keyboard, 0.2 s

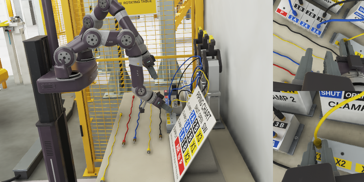R 129 621 1512, 70 66 26, 35 1 -94, 14. L 64 448 1605, 37 92 11, 25 1 -97, 25. Base. Camera 702, -3 31 95, 100 8 0

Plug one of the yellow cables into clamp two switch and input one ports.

R> f6 x13
